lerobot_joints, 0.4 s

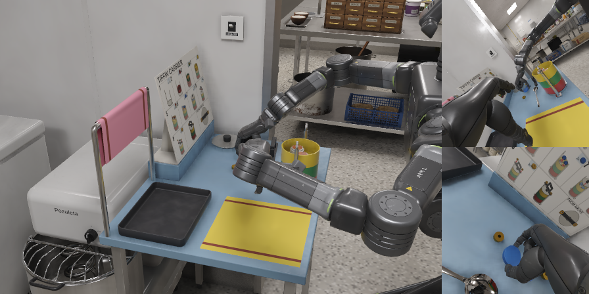R joints 85 35 -97 93 -133 62 -108, 574 -133 858, 0 0 -100, 100 1 0, 25, tips 15 19 124, 15 74 125, 6 44 63, -10 41 57, -22 42 51. L joints 68 71 -61 95 143 -64 -71, 449 249 1029, 9 -49 -86, -15 85 -50, 96, tips 15 12 123, 21 -106 124, 4 -106 125, -13 -107 122, -28 -104 102. Torso joints 281. Base. Camera 234 1314 1642, 26 -85 -45, -96 -29 0
{"right_j1.pos": 84.7, "right_j2.pos": 35.0, "right_j3.pos": -97.5, "right_j4.pos": 93.2, "right_j5.pos": -133.2, "right_j6.pos": 62.1, "right_j7.pos": -108.3, "right_grip.pos": 26, "right_thumb_x.pos": 15.2, "right_thumb_y.pos": 19.5, "right_thumb_z.pos": 124.2, "right_index_x.pos": 14.7, "right_index_y.pos": 74.5, "right_index_z.pos": 125.5, "right_middle_x.pos": 6.5, "right_middle_y.pos": 44.4, "right_middle_z.pos": 63.3, "right_ring_x.pos": -9.6, "right_ring_y.pos": 41.5, "right_ring_z.pos": 56.6, "right_little_x.pos": -22.0, "right_little_y.pos": 41.6, "right_little_z.pos": 51.3, "left_j1.pos": 68.1, "left_j2.pos": 70.8, "left_j3.pos": -61.0, "left_j4.pos": 94.5, "left_j5.pos": 143.4, "left_j6.pos": -64.1, "left_j7.pos": -70.7, "left_grip.pos": 100, "left_thumb_x.pos": 15.0, "left_thumb_y.pos": 12.0, "left_thumb_z.pos": 123.1, "left_index_x.pos": 21.1, "left_index_y.pos": -105.7, "left_index_z.pos": 124.2, "left_middle_x.pos": 4.0, "left_middle_y.pos": -106.2, "left_middle_z.pos": 125.3, "left_ring_x.pos": -12.6, "left_ring_y.pos": -106.9, "left_ring_z.pos": 121.5, "left_little_x.pos": -28.2, "left_little_y.pos": -104.4, "left_little_z.pos": 102.2, "t1.pos": 281.3, "forward.pos": 0.0, "left.pos": 0.0, "turn_left.pos": 0.0}

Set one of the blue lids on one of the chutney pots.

{"right_j1.pos": 86.2, "right_j2.pos": 35.5, "right_j3.pos": -96.8, "right_j4.pos": 94.0, "right_j5.pos": -131.4, "right_j6.pos": 63.3, "right_j7.pos": -109.2, "right_grip.pos": 10, "right_thumb_x.pos": 15.9, "right_thumb_y.pos": 29.3, "right_thumb_z.pos": 122.8, "right_index_x.pos": 16.5, "right_index_y.pos": 64.3, "right_index_z.pos": 124.0, "right_middle_x.pos": 6.5, "right_middle_y.pos": 44.6, "right_middle_z.pos": 63.2, "right_ring_x.pos": -10.6, "right_ring_y.pos": 42.5, "right_ring_z.pos": 55.6, "right_little_x.pos": -21.5, "right_little_y.pos": 41.7, "right_little_z.pos": 51.7, "left_j1.pos": 68.1, "left_j2.pos": 70.7, "left_j3.pos": -61.0, "left_j4.pos": 94.5, "left_j5.pos": 143.3, "left_j6.pos": -64.1, "left_j7.pos": -70.7, "left_grip.pos": 100, "left_thumb_x.pos": 15.0, "left_thumb_y.pos": 12.0, "left_thumb_z.pos": 123.1, "left_index_x.pos": 21.1, "left_index_y.pos": -105.7, "left_index_z.pos": 124.2, "left_middle_x.pos": 4.0, "left_middle_y.pos": -106.2, "left_middle_z.pos": 125.3, "left_ring_x.pos": -12.6, "left_ring_y.pos": -106.9, "left_ring_z.pos": 121.5, "left_little_x.pos": -28.2, "left_little_y.pos": -104.4, "left_little_z.pos": 102.2, "t1.pos": 281.3, "forward.pos": 0.0, "left.pos": 0.0, "turn_left.pos": 0.0}
